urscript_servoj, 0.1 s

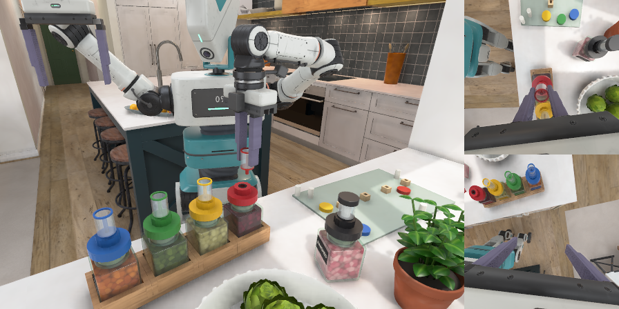R joints -5 136 35 80 -43 116 -161, 342 -376 408, 0 0 -100, 0 -100 0, 128. L joints 120 7 -98 69 -61 98 -2, 476 8 234, -1 0 -100, 89 45 0, 32. Torso joints 389. Base. Camera 1067 -139 500, -91 17 -39, 18 98 0
servoj([-0.0919, 2.3799, 0.6061, 1.3963, -0.7559, 2.0229, -2.8186]) # right
rq_move(0) # right
servoj([2.0902, 0.1256, -1.7042, 1.2015, -1.0628, 1.7033, -0.0273]) # left
rq_move(191) # left
set_torso([0.389])
set_base([0.000, 0.000, 0.0000])

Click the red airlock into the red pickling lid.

servoj([-0.0910, 2.3807, 0.6066, 1.3971, -0.7545, 2.0231, -2.8172]) # right
servoj([2.0579, 0.1035, -1.7172, 1.1983, -1.0865, 1.6625, -0.0196]) # left
rq_move(209) # left
set_base([0.000, 0.000, -0.0003])
